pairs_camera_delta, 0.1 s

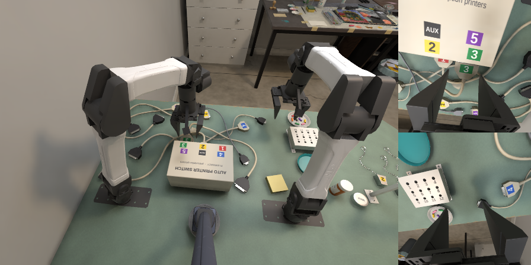R 350 -63 685, 2 59 81, -100 -6 7, 75. L -44 8 647, 0 67 74, -99 -9 9, 66. Camera 636, 0 -59 -81

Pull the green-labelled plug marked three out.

L: position x=-6 y=+12 z=+12 rotation rx=-3.1 ry=-1.9 rz=-0.3
